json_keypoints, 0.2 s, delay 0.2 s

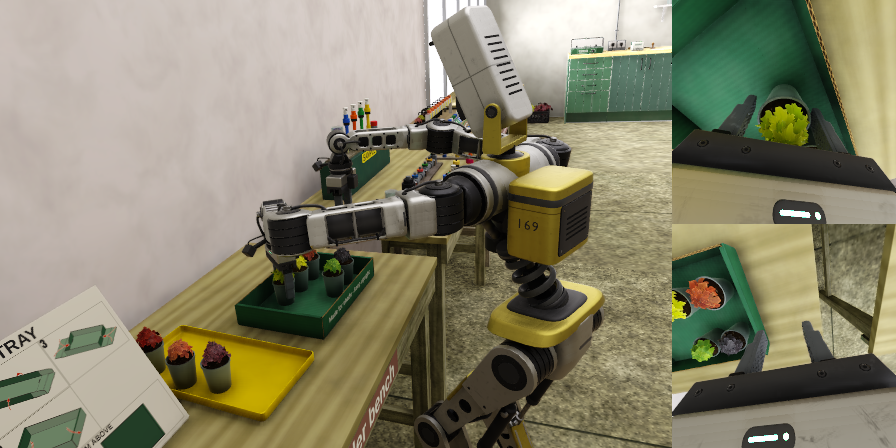R 520 62 962, 0 0 -100, 40 -91 0, 50. L 466 338 846, 0 0 -100, 95 -31 0, 74. Base. Camera -554 1007 1454, 72 -61 -35, -67 -74 -9
{"right": {"points": [520.2, 61.7, 1082.0, 506.3, 93.4, 961.9, 534.5, 29.6, 962.0]}, "left": {"points": [466.4, 338.8, 965.8, 510.7, 324.0, 845.7, 421.2, 352.9, 846.0]}, "base": [0.0, 0.0, 0.000]}

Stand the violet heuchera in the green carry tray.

{"right": {"points": [520.2, 61.7, 1081.9, 506.2, 93.3, 961.9, 534.4, 29.6, 962.0]}, "left": {"points": [466.4, 339.3, 993.5, 510.9, 324.4, 873.5, 421.3, 353.4, 873.6]}}
